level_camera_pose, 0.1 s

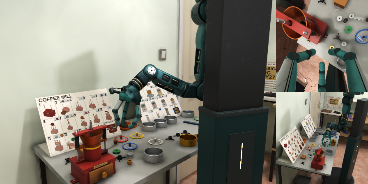R -63 288 862, -24 95 -19, 75 30 59, 42, tips 0 -29 153, 25 15 153, -26 15 153. Base. Camera 481, 0 18 98, 100 2 0
R484572465476595481575530559042t500500500i500500500m500500500 B500500500

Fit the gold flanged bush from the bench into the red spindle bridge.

R486585467476595481575530559042m499500500
